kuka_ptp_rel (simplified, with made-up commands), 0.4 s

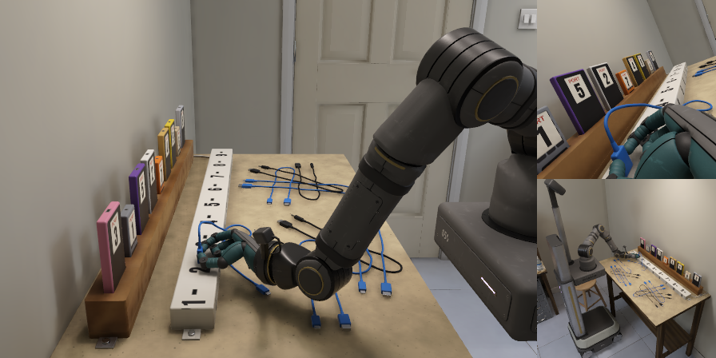R joints -40 65 -26 106 70 -55 73, 582 -20 866, 96 -3 -28, 0 -99 11, 5, tips 17 27 91, 15 50 92, 5 38 53. Torso joints 564. Base. Camera 502 697 1243, -4 -94 -33, -100 4 1

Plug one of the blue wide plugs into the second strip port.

PTP_REL {A1 0.13, A2 0.51, A3 0.16, A4 -0.39, A5 0.08, A6 -0.10, A7 0.10}
GRIP(0.0)
